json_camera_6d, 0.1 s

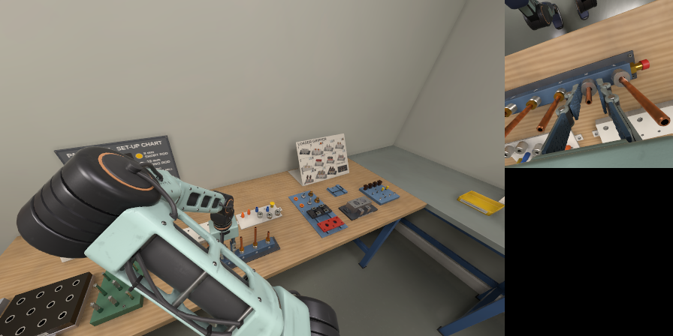R -103 342 684, -1 83 56, -95 18 -27, 30. Base. Camera 740, 0 -83 -55
{"arm": {"position": [-0.103, 0.342, 0.684], "rotation": [0.326, 0.529, -0.784, -0.945, 0.178, -0.273], "gripper": 0.030}, "base": [0.000, 0.000, 0.000]}

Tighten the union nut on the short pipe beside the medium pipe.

{"arm": {"position": [-0.103, 0.343, 0.684], "rotation": [0.326, 0.529, -0.784, -0.945, 0.178, -0.273], "gripper": 0.042}, "base": [0.000, 0.000, 0.000]}
